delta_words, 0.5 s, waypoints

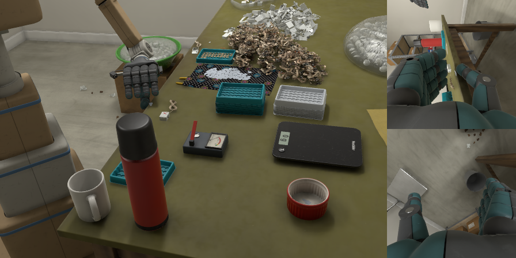R -532 540 406, 0 100 0, 88 0 47, 156, tips 0 -96 181, 43 93 184, 14 93 184, -14 93 184, -43 93 184. L -216 656 1173, 10 18 -98, -1 98 18, 24, tips 0 27 181, 43 -23 184, 14 -23 184, -14 -23 184, -43 -23 184. Camera 1413, -4 56 83, 100 7 0

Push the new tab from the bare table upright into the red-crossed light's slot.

R right 0 tipaway 0 L right 4 near 2 tipaway 0 open 1t500500500i500500500m500500500r500500500l500500500
